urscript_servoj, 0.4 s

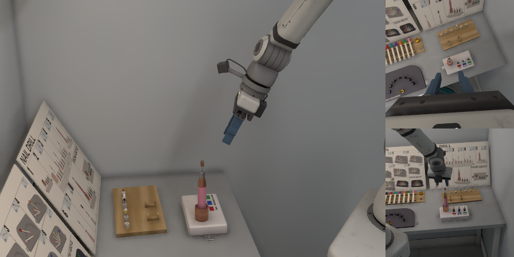R joints 14 10 133 43 23 103, 496 -48 267, 38 17 -91, 42 -91 0, 40. Torso joints 567. Camera -39 972 724, 49 -79 -36, -85 -53 0
servoj([0.2427, 0.1827, 2.3169, 0.7464, 0.3936, 1.8052])
rq_move(162)
set_torso([0.567])

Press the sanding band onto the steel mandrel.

servoj([0.3135, 0.0837, 2.3726, 0.6917, 0.4565, 1.8024])
